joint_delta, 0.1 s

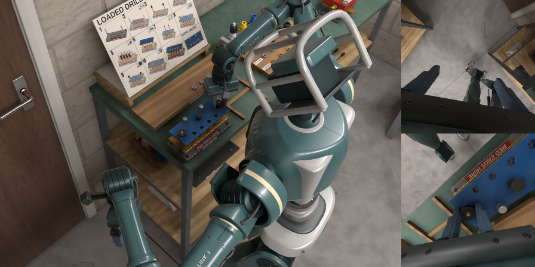R joints 112 47 -123 125 -86 68 109, 362 -182 106, -1 1 -100, 59 81 1, 29. L joints 133 94 -122 129 -86 100 -121, 302 383 186, 0 0 -100, 39 -92 0, 110. Torso joints 437. Base. Camera -129 747 1286, 31 -52 -79, -83 -56 4

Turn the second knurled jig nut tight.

R510495491495510496771496 L501498501499502501501500 T499 B500500500
